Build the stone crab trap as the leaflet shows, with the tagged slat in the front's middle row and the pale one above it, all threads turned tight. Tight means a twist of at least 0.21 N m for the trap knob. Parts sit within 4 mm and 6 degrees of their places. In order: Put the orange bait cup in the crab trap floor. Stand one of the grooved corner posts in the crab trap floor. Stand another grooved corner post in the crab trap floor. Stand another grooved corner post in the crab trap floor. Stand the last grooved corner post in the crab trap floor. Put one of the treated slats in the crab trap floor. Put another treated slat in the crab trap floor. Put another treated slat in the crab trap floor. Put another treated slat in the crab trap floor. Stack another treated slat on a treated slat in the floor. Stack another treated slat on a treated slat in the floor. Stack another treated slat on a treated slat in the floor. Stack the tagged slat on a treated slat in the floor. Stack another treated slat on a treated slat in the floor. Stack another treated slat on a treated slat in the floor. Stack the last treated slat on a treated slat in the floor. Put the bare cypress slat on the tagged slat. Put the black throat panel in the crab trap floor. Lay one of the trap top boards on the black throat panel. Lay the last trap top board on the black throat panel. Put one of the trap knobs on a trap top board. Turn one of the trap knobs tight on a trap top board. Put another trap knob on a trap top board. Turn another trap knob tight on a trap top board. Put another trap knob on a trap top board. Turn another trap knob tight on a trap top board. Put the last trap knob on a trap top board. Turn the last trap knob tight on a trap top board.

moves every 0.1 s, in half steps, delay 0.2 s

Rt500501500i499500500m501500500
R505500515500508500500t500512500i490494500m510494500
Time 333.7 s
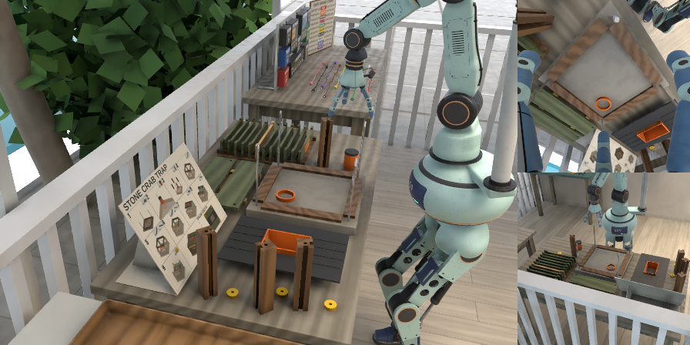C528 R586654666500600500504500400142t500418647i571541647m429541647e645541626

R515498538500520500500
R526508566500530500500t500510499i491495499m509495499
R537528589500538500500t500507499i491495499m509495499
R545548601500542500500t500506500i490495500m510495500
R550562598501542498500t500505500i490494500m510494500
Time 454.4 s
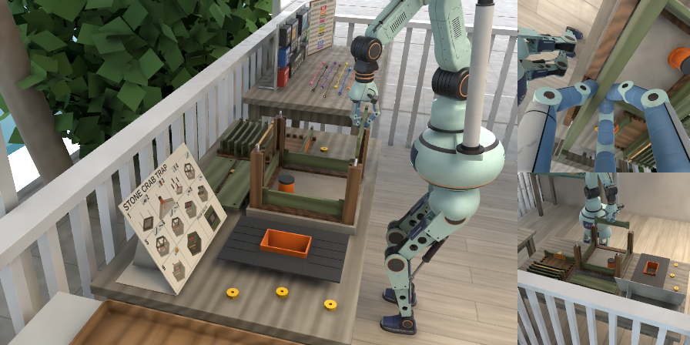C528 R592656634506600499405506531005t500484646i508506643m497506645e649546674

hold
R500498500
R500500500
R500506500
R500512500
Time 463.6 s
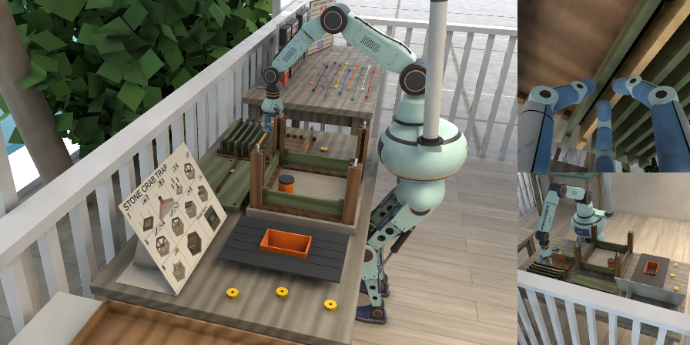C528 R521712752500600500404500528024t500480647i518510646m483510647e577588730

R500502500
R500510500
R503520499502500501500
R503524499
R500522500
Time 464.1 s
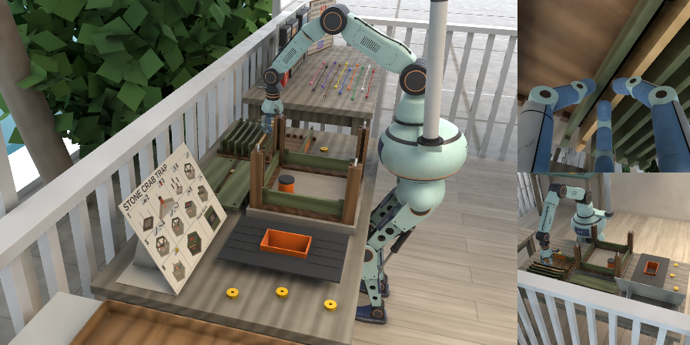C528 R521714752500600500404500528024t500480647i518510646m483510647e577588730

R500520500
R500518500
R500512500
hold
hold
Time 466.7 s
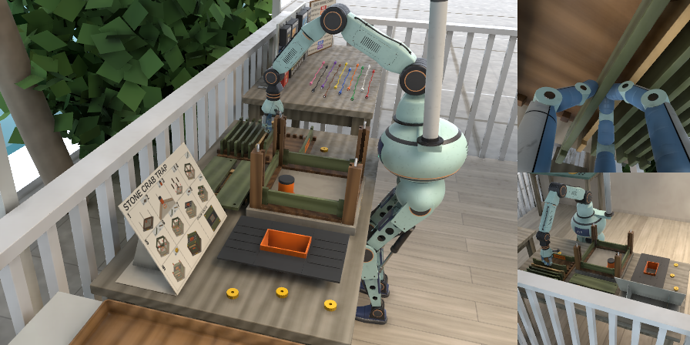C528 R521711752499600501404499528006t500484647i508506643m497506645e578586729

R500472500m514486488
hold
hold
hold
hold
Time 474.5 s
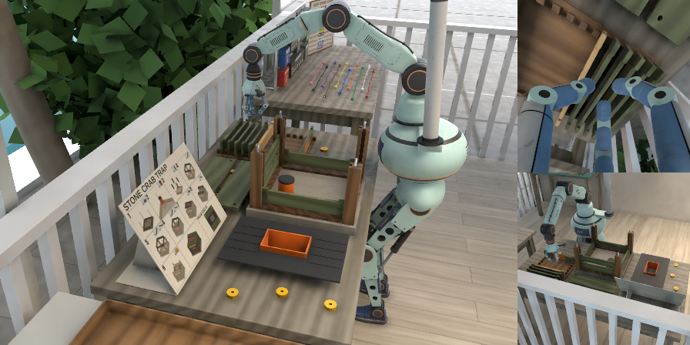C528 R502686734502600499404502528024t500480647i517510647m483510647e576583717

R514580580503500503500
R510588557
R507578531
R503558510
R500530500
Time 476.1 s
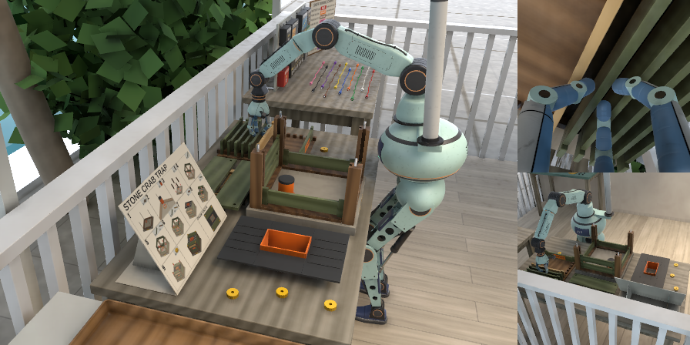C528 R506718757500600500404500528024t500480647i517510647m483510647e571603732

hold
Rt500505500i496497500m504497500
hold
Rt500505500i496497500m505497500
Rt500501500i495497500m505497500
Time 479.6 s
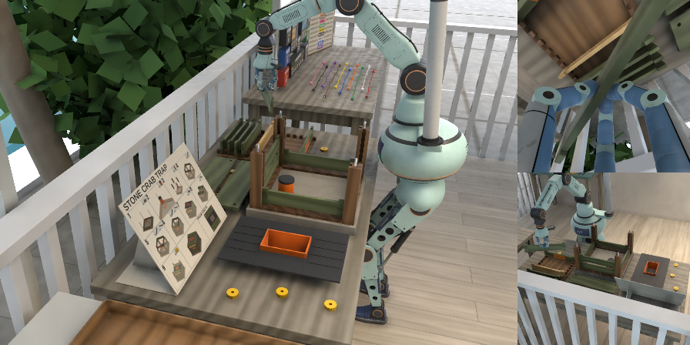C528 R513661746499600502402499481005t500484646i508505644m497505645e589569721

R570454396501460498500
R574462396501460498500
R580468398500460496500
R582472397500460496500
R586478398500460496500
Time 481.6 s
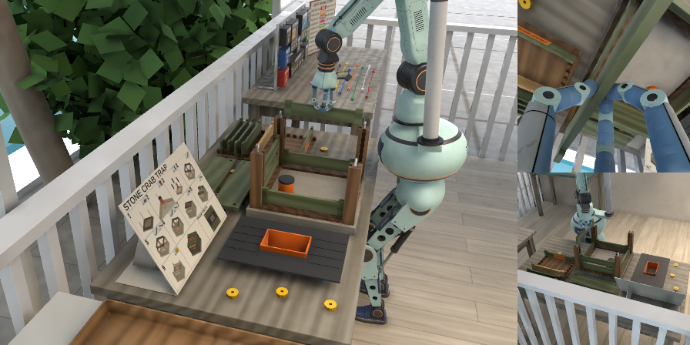C528 R565660682501600506470506405005t500484646i508505644m496505645e629542699

R500518500
R500512500
Rt501518491m511485490
hold
hold
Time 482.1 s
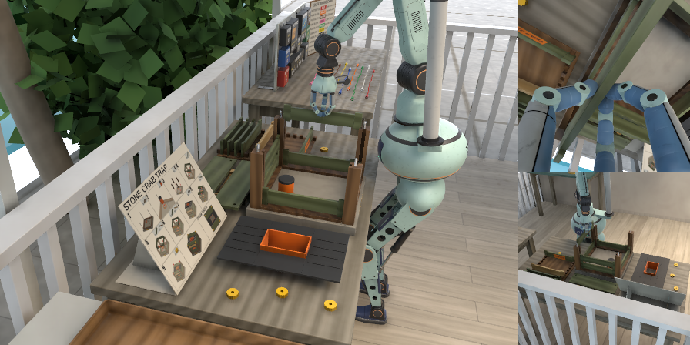C528 R565664682501600505472505404005t500484646i508505644m496505645e626543698

R501518498
R501536498
R500550500
R502558501
R502572501
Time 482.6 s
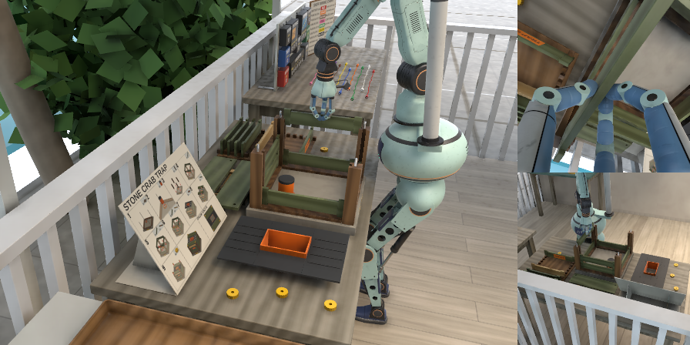C528 R565669681501600505472505404005t500484646i507505644m496505645e623544697

R500582500
R500576500
R500564500
R502544501
R502526501t501514493i490493494m508488493
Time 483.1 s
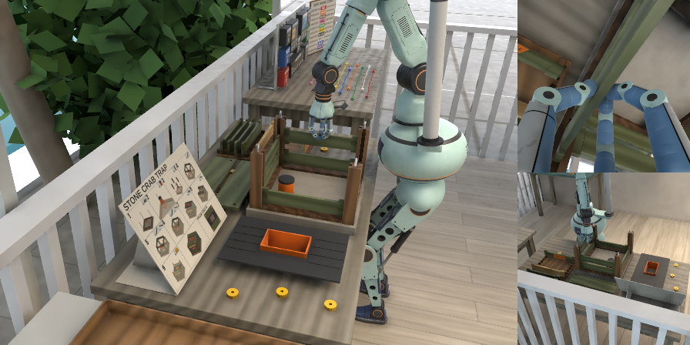C528 R565689681501600505472505404005t500484646i507505644m496505645e608551694

R500512500t500505498i497498498m503496498
Rt500499500i501500500m499501500
Rt500497500i503502500m497502500
Rt500495500i504502500m496502500
Ri503501500
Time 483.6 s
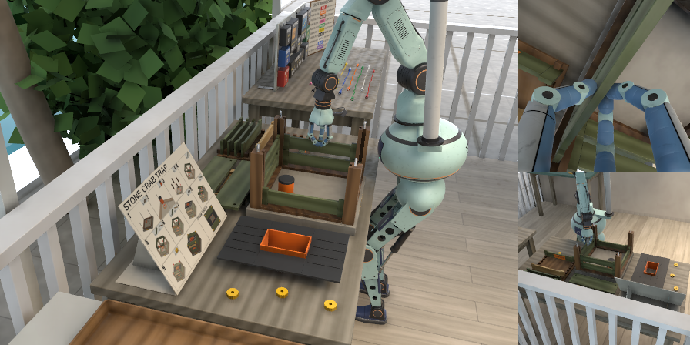C528 R565694681501600505472505404008t500482647i509506644m495506646e602555692

Rt500499500m497501500
Rt500502500i503501501m492503500
Ri504502502m492503501
Ri504502502m493502501
hold
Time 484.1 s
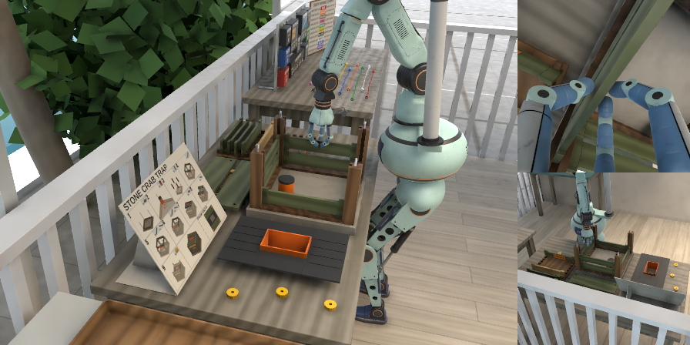C528 R565695681501600505472505404017t500480647i513508644m489509646e602555692

Ri502501501m498500500
hold
R500494500m499500500
R500470500i501500500
R499442502500504500500
R489414511499522502500
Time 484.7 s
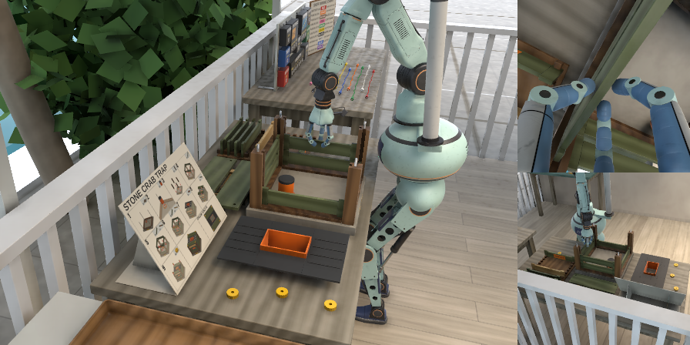C528 R565693681501600505472505404023t500480647i516510646m483510646e602555692

R473398526499540502500
R446410550499550502500
R425440572499552502500
R411470586499550502500
R407494593499546502500
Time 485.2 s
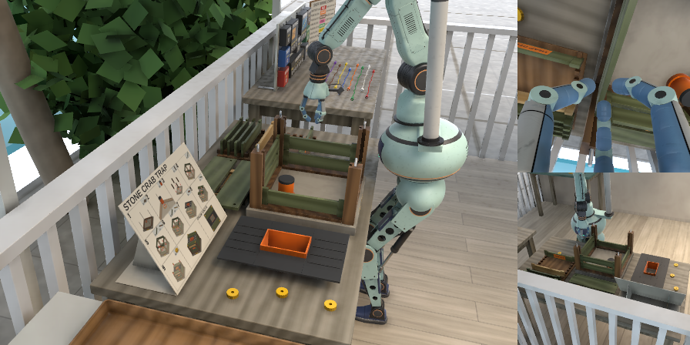C528 R557670690500600504444503417023t500480647i517510646m483510646e617546698

R407510593501542503500
R407518597501540503500
R409524598501540503500
R413528599501540503500
R416532601501540503500
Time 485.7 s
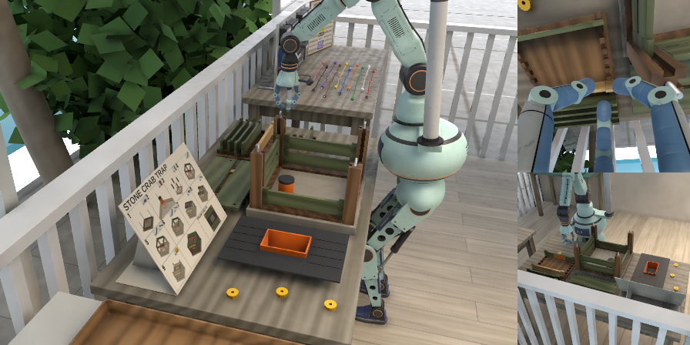C528 R532670715501600502415502447023t500480647i517510646m483510646e603554706

R420536602500540504500
R425544602500540504500
R430554598499542502500
R438572590499544502500
R445590577501546503500
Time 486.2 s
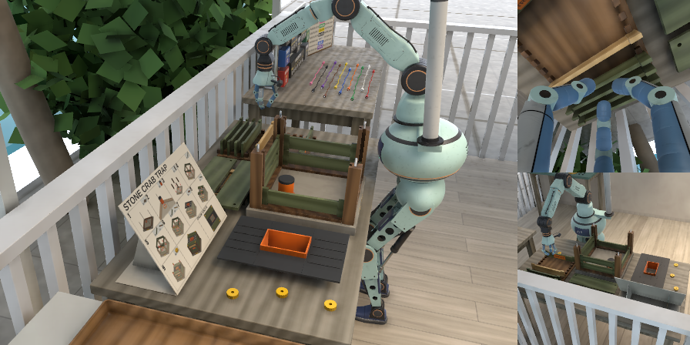C528 R510680742500600501401501483023t500480647i517510646m483510646e584573719

R461608556501546503500
R476616536500542504500
R487596517500528504500
R496570505501514503500
R501538498
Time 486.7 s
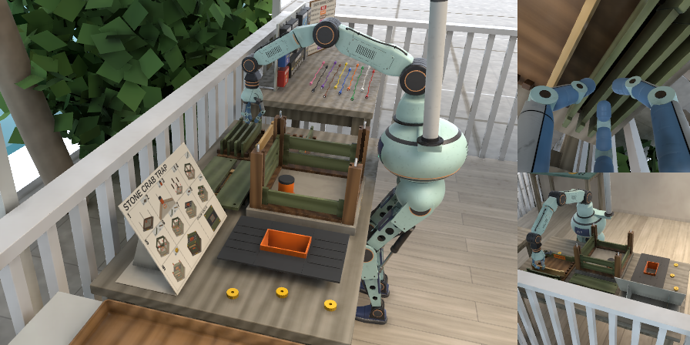C528 R499706759500600500403500524023t500480647i517510646m483510646e571601731

R501512498
hold
R500502500
hold
R503512499
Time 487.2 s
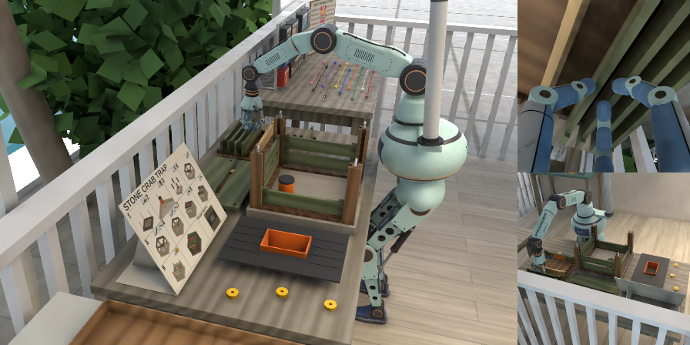C528 R498712759499600500404499527023t500480647i517510646m483510646e570607732

R503520497
R503524499
R502522501
R500520500
R500518500
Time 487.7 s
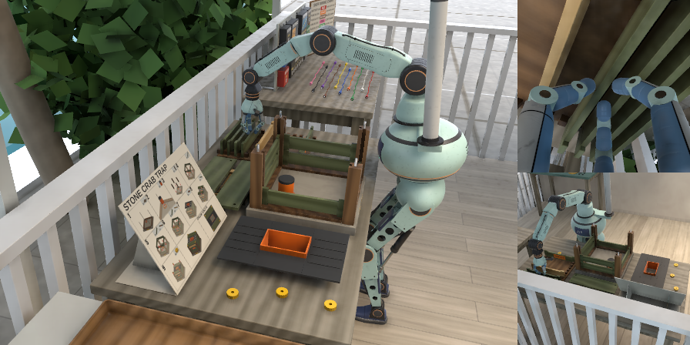C528 R499717758499600500404499527023t500480647i517510646m483510646e569609732

R500512500
hold
hold
Rt500506500i496498500m504498500
hold
Rt500506500i496498500m504497500
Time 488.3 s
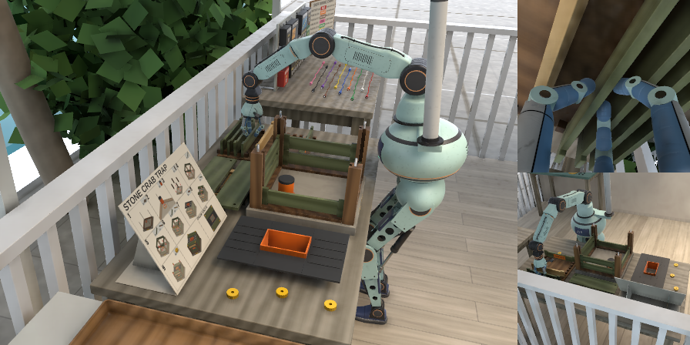C528 R499720759499600500404499527023t500480647i517510646m483510646e569612732

Rt500501500i496497500m500499500
Rt500500499i495497500
Ri495496500
Ri494496499
Ri494495499
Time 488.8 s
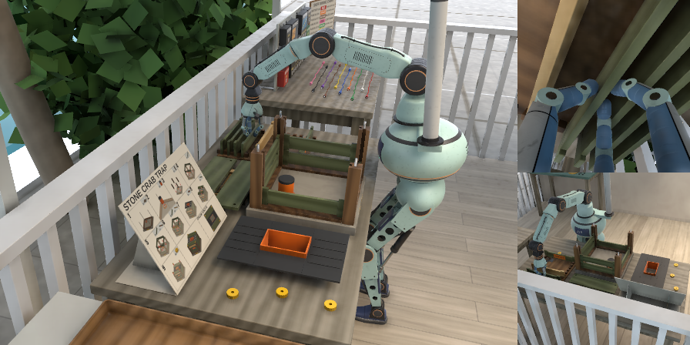C528 R499720759499600500404499527016t500484648i513508647m485509647e569612732

Ri494495499
Ri496496499m501500500
Rt500508497i492493494m508496496
Rt500514493i485489488m516491491
R500498500t500518491i481487484m519489488
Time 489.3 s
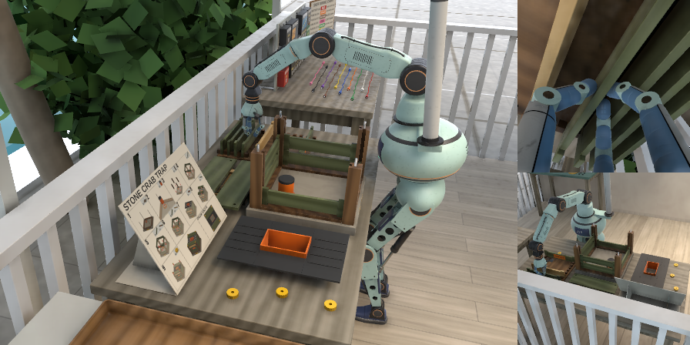C528 R499720758499600500404499527013t500482647i507506648m485508647e569612732

R500480500
R500458500i484487487
R500436500
R500422500501502498500t500517491
R500428500
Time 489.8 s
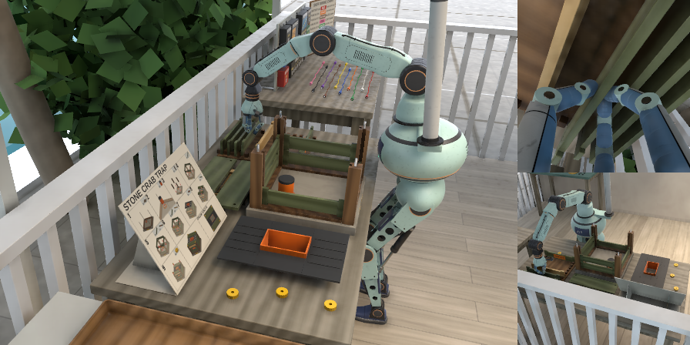C528 R499715759499600500404499527005t500484647i503505645m492506644e569608732

R500446500
R500472500
hold
hold
hold
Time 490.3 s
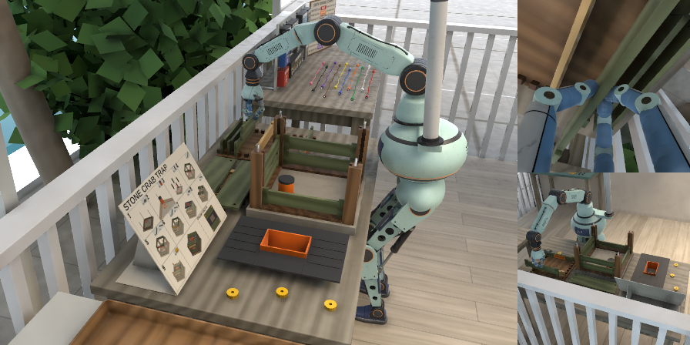C528 R499700759499600501404499528005t500484647i503506645m492506644e572599731

R500476500
R500448500
R500420500
R500402500
R500394500
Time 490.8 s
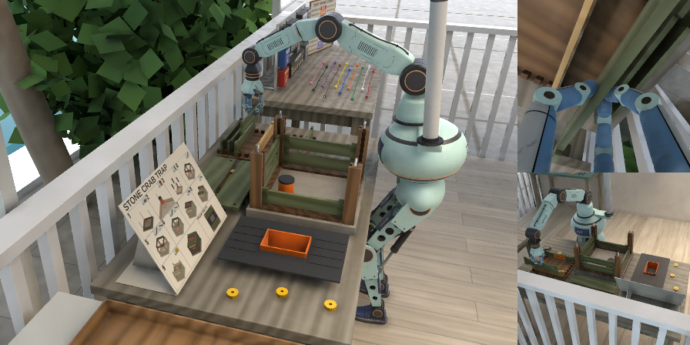C528 R499692759500600501404499528005t500484647i503506645m492506644e573596730

R500398500i485487488
R500418500
R500446500
R498472499
hold
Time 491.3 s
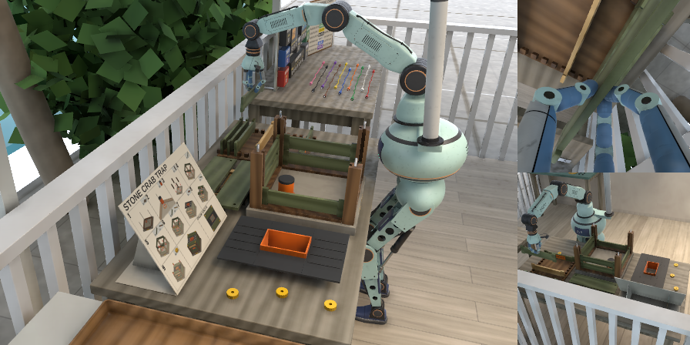C528 R499667758499600501404499528005t500484647i503506645m492506644e578585728

R500500500
hold
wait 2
B496502500
B486508500
B473515500
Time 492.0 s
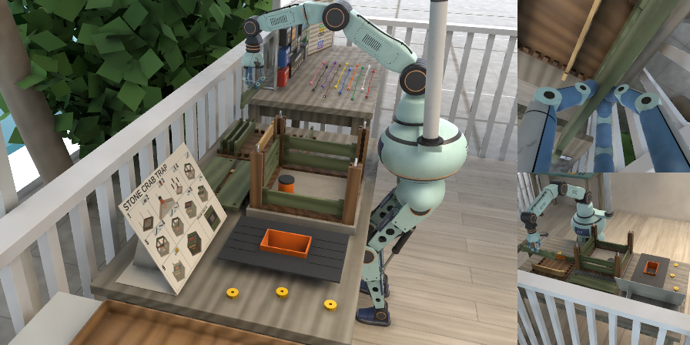C528 R499665758500600501404499528005t500484647i503506645m492506644e579585728

B462521500
B454525500
Rt500518491i486486489 B452527500
B456525500
B464520500
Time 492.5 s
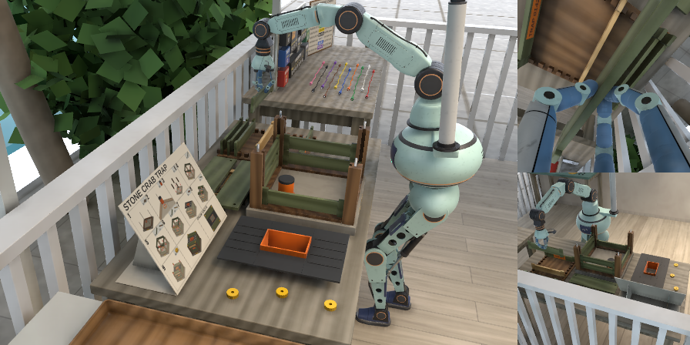C528 R512665746500600500404500528005t500484647i503506645m492506644e592585715

B476514500
B490506500
hold
hold
hold
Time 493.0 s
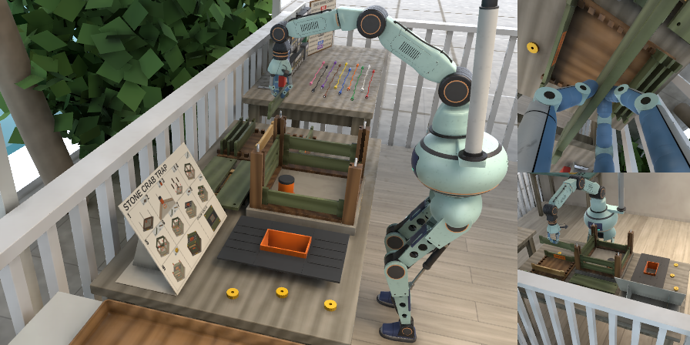C528 R526664731499600501404499528005t500484647i503506645m492506644e605584701

hold
hold
hold
hold
R499474491500496500500
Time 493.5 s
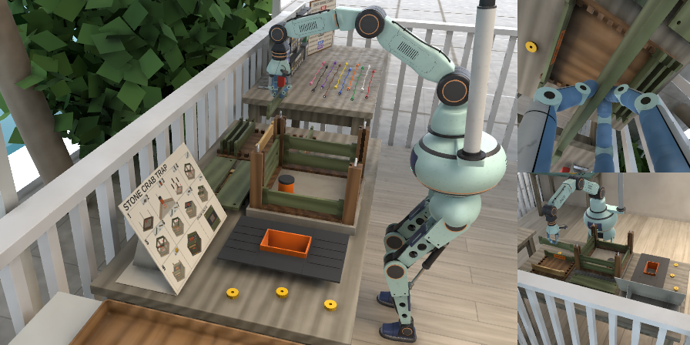C528 R525665732500600501404499528005t500484647i503506645m492506644e605585702

R497448475500492500500
R488438442500480500500
R481446409501470498500
R477458386503462499500
R476472379503458499500
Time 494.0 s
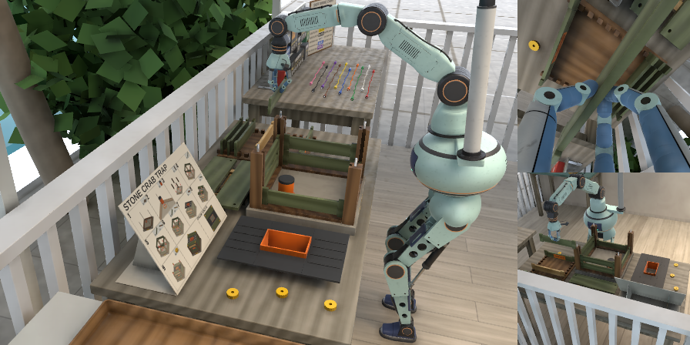C528 R524656726499600501402499520005t500484647i503506645m492506644e606581698

R479484376501456498500
R480490374499456497500
R487492377501458498500
R495494374501456498500
R504494373501456498500
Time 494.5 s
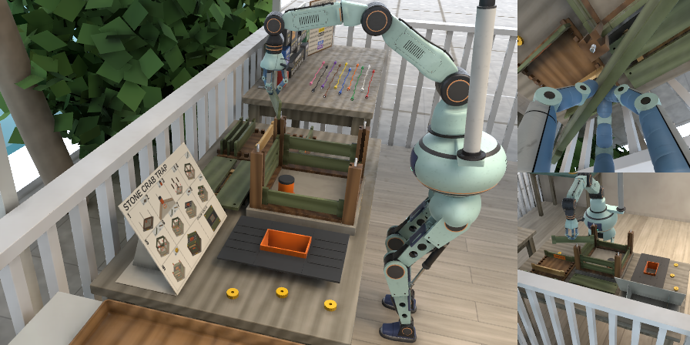C528 R518649693500600502402501481005t500484647i503506645m492506644e604579683

R513494372501456498500
R522494376499454497500
R530494377499454497500
R540496380501456496500
R547498383501458496500
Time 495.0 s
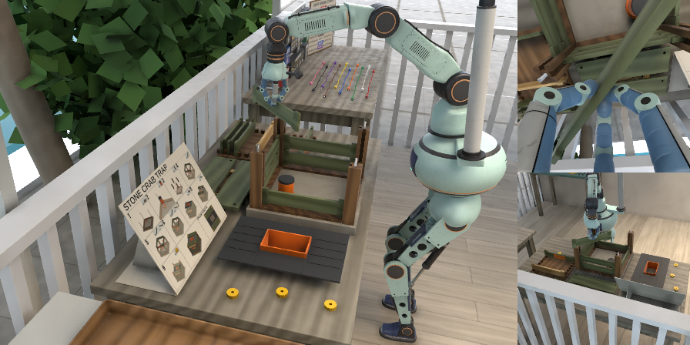C528 R520647658501600504419503442005t500484647i503506645m492506644e605576667

R551498383499456497500
R555500384499456497500
R554506388500458496500
R553516390500458496500i487485488
R543534410500466496500
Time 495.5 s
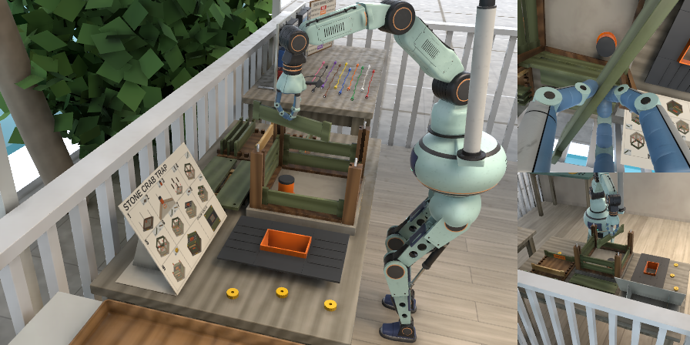C528 R533647626501600506449505414005t500484647i503506645m492506644e612571653

R533546431499474497500
R518550464
R506544490
R500526500
R499506502500500500500
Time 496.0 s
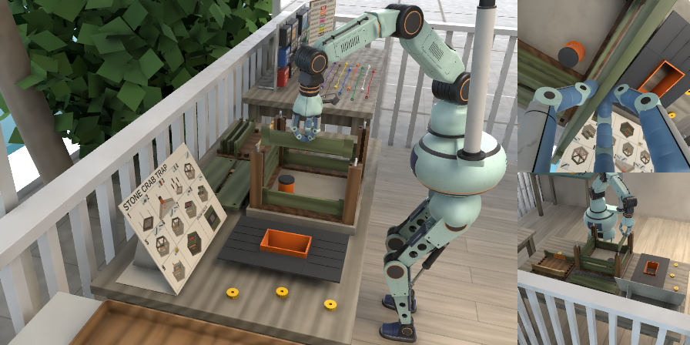C528 R544656604502600506475507403005t500484647i503505645m492506644e615573643

hold
hold
hold
R500500500
hold
R499500502
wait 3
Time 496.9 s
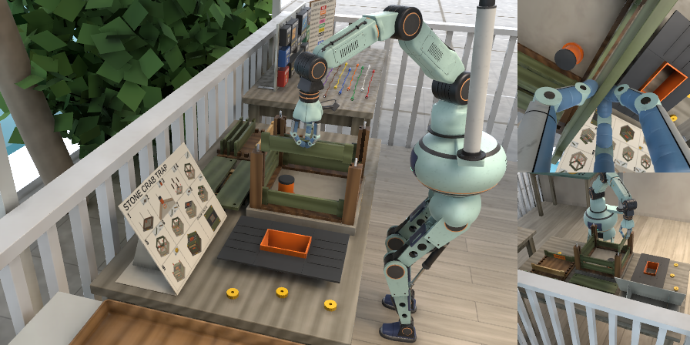C528 R544660604502600506475507403005t500484647i503505645m492506644e614573643

R503504499498500499500
R505512498
R503516499498502499500
R502516501
R500510500
R500504500
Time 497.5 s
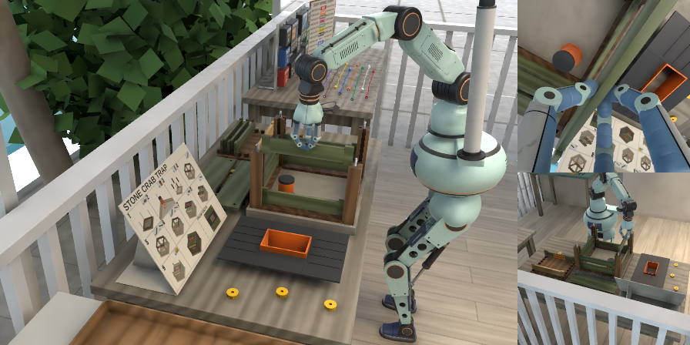C528 R544662604503600505475506403005t500484647i503505645m492506644e614574643

hold
hold
R500516500
R500536500
R500552500
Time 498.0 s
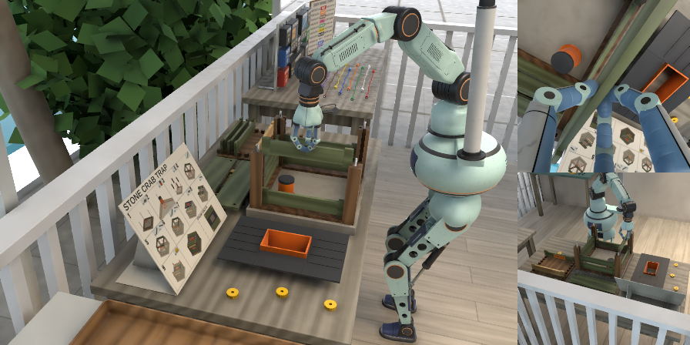C528 R544664604503600505475505403005t500484647i503505645m492506644e613574643

R500560500
R500570500
R500580500
R500578500
R500566500
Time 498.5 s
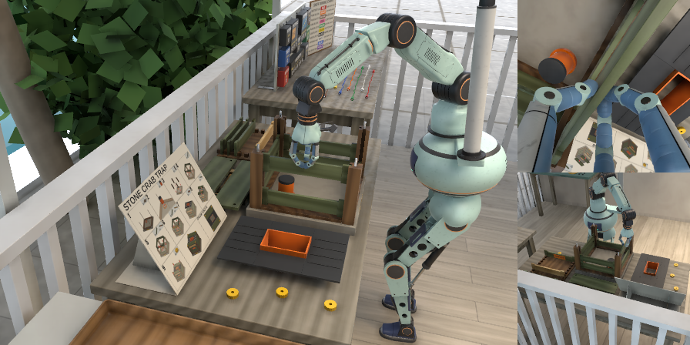C528 R544681604503600505474506403005t500484647i503505645m492506644e610579641

R500546500
R502528501t500514493i489490492m510493493
R500510500t500505498i497496498m504498498
Rt500499500i501500500m499500500
Rt500497500i503501500m497501500
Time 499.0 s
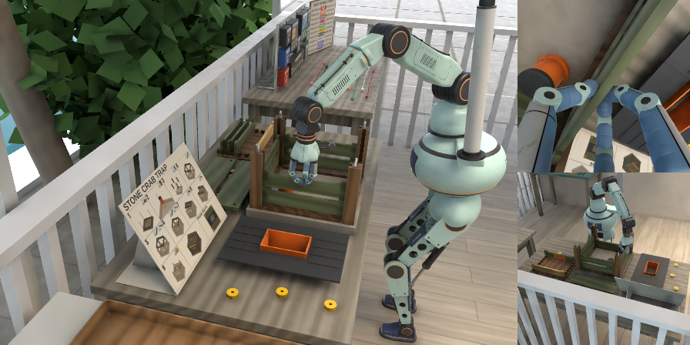C528 R544694604503600505474506403005t500484647i503506646m492506644e606586639

Rt500495500i504502500m496502500
Rt500495499i512505500m495502501
Rt500497499i514505500m495502502
Rt500501500i509502501m495502502
hold
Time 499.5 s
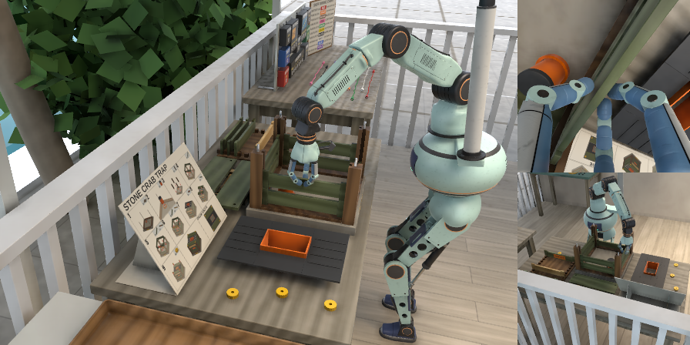C528 R544694604503600505474506403018t500478647i511509646m487508644e606587639

Rt500502500
hold
hold
R500472500
R502446507500502500500
R505436543499518502500
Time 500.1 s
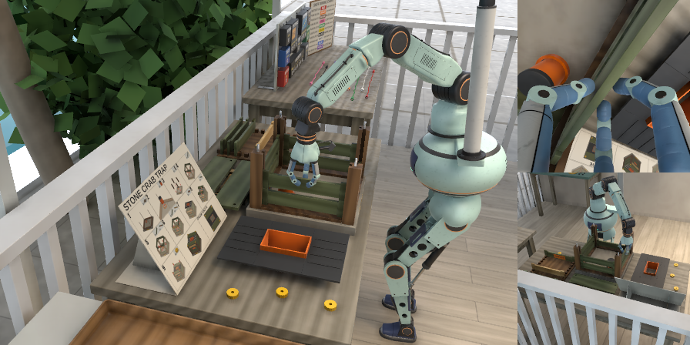C528 R544694604503600505474505403024t500480646i517510647m484510646e606587639

R508444585499532502500
R511460611499538502500
R513478623501538503500
R512490625502536501500
R513494627500534500500
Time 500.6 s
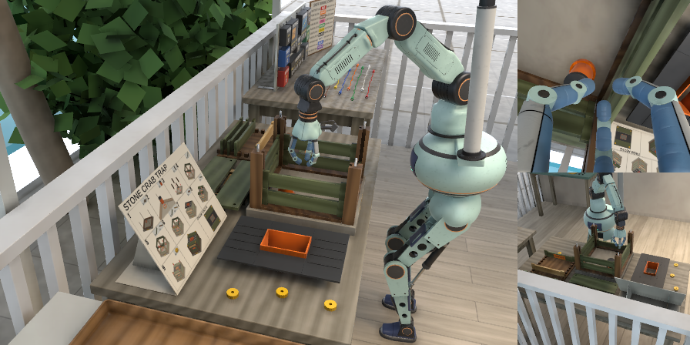C528 R546680620502600504455504411024t500480646i517510647m483510646e612573650

R514496630499534502500
R513498629501534503500
R513500627502532501500
R513500627500532500500
R514500630500534500500
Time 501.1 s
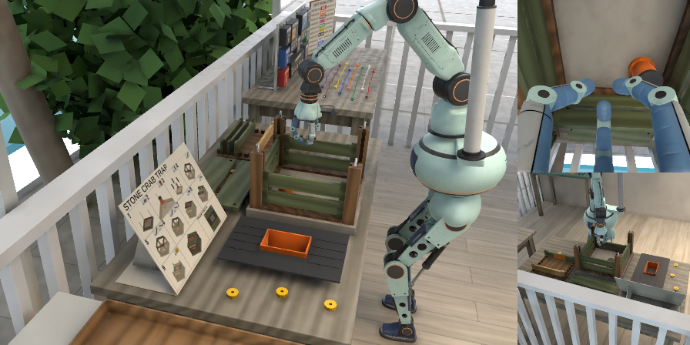C528 R549679655501600503429502430024t500480646i517510647m483510646e617564667

R514500630502534501500
R513498627501534503500
R513500627501534503500
R513504629500534500500
R513510627500536500500
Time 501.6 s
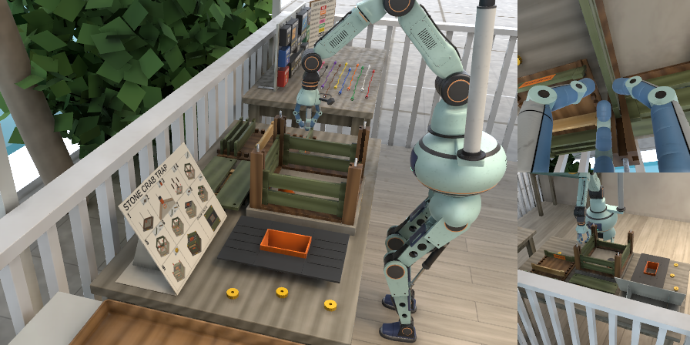C528 R553679691500600501410501456024t500480646i517510647m483510646e620562683

R513522627502538501500
R512536620502540501500
R512560609499544502500
R509580593499546502500
R506598569502542501500
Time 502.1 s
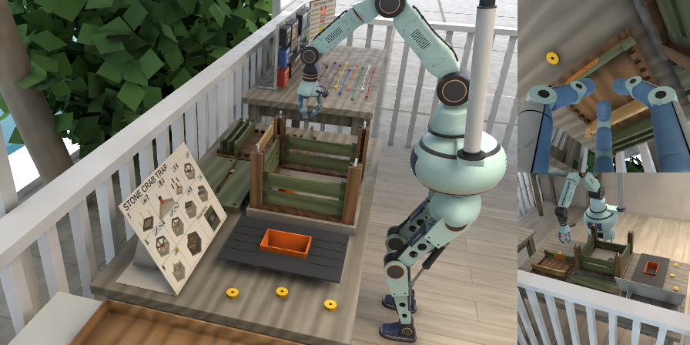C528 R556683725500600501400500490024t500480646i517510647m483510646e618567699

R503606542502538501500
R502590518501524503500
R500564504501512503500
R501532498
hold
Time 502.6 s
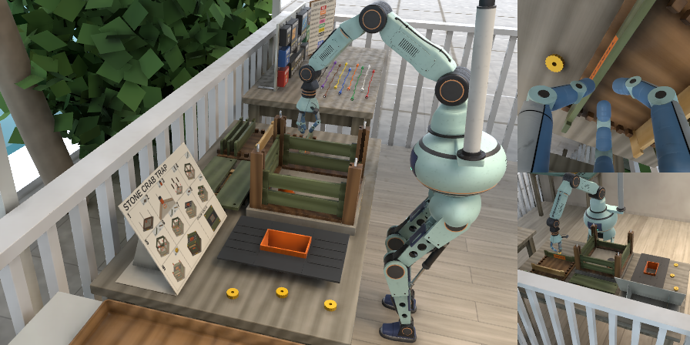C528 R558708742500600499403500525024t500480646i517510647m483510646e610583712

hold
hold
R500512500
R499522502
R499524502
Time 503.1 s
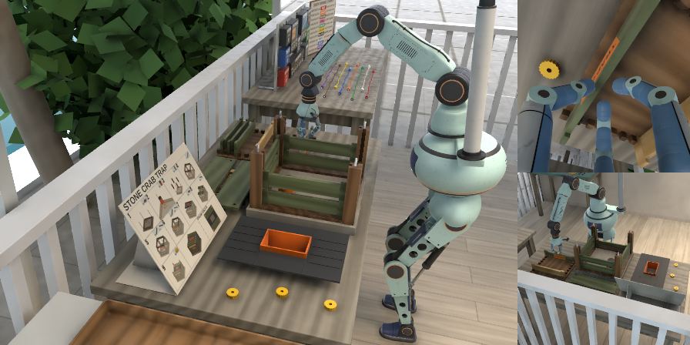C528 R558712742499600500404499527024t500480646i517510647m483510646e609585712

R500522500
R500522500
R500520500
R500512500
hold
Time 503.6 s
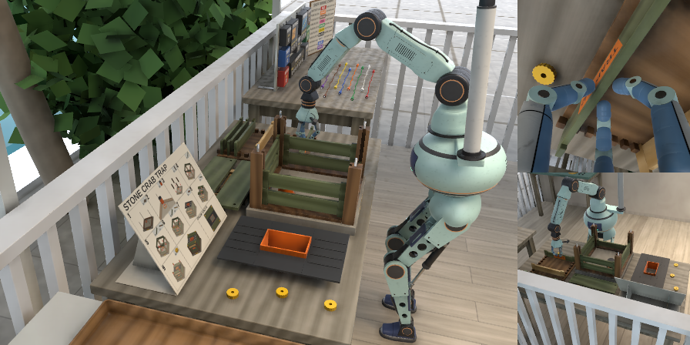C528 R558718742499600500404499527024t500480646i517510647m483510646e607590713

hold
Rt500504500i496497500m503498501
hold
Rt500504500i495497500m504498500
Ri495497500m505497500
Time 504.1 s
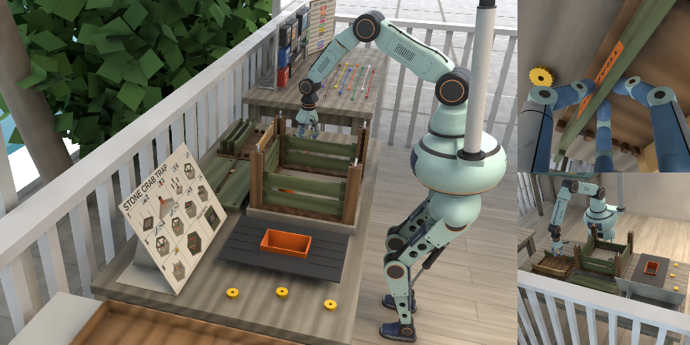C528 R558720742499600500404499527020t500482646i516509647m484509647e607591714

Rt500499500i495497500m505497500
Ri495496500m500499500
Ri494496499m499500499
Ri494496499
Rt500502499i497498498m502499499
